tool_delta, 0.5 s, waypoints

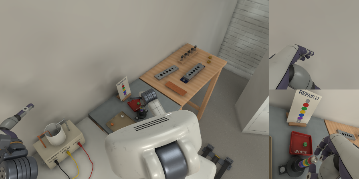R 50 987 801, 1 100 0, -13 0 99, 12, tips 17 28 106, 17 66 108, 6 43 74, -10 40 66, -21 39 59. L -386 477 387, 3 3 100, 99 16 -4, 96, tips 15 12 123, 21 -106 124, 4 -106 125, -13 -107 122, -28 -104 102. Base. Camera 1098, 0 73 69, 100 0 0

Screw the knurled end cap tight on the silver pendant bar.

R501504499498501387501i500500500m500500500r500500500l500500500 L500499500500500500500
